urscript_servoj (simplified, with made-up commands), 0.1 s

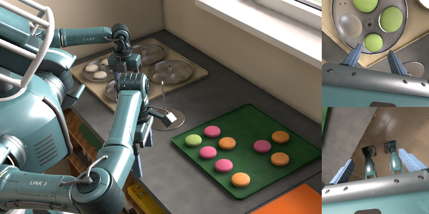R joints 100 16 -78 107 -76 101 -87, 352 0 994, 0 0 -100, 0 -100 0, 110. L joints 95 130 -101 109 -95 84 65, 140 604 825, 1 0 -100, 100 -8 1, 64. Torso joints 309. Base. Camera 668 -983 1824, -21 81 -55, 98 19 -9
right: servoj([1.7446, 0.2767, -1.3650, 1.8588, -1.3346, 1.7614, -1.5187])
right: rq_move(0)
left: servoj([1.6615, 2.2701, -1.7606, 1.8961, -1.6642, 1.4665, 1.1274])
left: rq_move(106)
set_torso([0.309])
set_base([0.000, 0.000, 0.0000])

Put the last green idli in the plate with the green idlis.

left: servoj([1.6643, 2.2304, -1.6370, 1.9600, -1.6196, 1.5948, 1.1291])
set_base([0.000, 0.000, -0.0002])
